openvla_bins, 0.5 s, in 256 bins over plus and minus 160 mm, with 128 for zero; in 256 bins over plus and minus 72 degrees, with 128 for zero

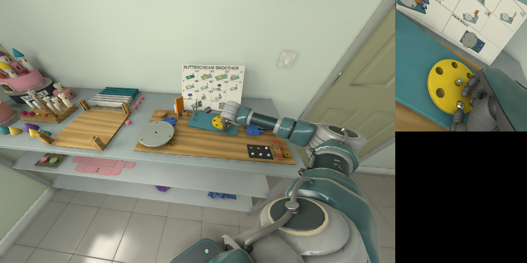R 153 -27 756, 1 67 74, 27 -71 65, 13, tips 17 27 106, 17 66 108, 6 44 72, -10 41 61, -22 40 55. Base. Head -29 46. Camera 554, 0 -69 -72

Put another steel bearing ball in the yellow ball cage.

163 132 94 128 133 134 34 128 128 128 128 128 128 128 128 129 128 128 131 129 128 130 128 128 128 128 128
